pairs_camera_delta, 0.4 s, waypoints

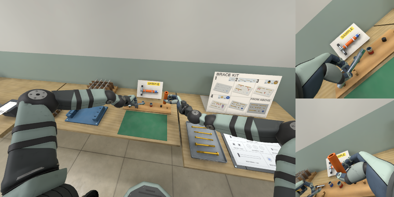R 118 2 628, -88 -11 46, 42 -63 65, 16, tips 13 24 104, 17 52 105, 3 53 105, -11 51 102. L -91 41 723, 23 59 77, -12 81 -58, 8, tips 13 -29 104, 19 -49 105, 6 -49 105, -9 -36 47. Base. Camera 611, 0 -72 -69

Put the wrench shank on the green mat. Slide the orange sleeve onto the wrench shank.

R: position x=-29 y=+7 z=-48 rotation rx=-0.1 ry=-1.4 rz=-1.6 grip=-15 thumb thumb_x=+1 thumb_y=+17 thumb_z=-6 index index_x=+0 index_y=-12 index_z=-4 middle middle_x=+0 middle_y=-5 middle_z=-2 ring ring_x=+0 ring_y=-2 ring_z=-1 | L: position x=+28 y=+16 z=-17 rotation rx=-5.2 ry=+13.0 rz=-9.5 grip=-8 thumb thumb_x=+2 thumb_y=-16 thumb_z=-6 index index_x=-1 index_y=+8 index_z=-3 middle middle_x=-1 middle_y=+8 middle_z=-4 ring ring_x=+0 ring_y=+0 ring_z=+1 | base forward=+0 left=+0 turn_left=+0.0
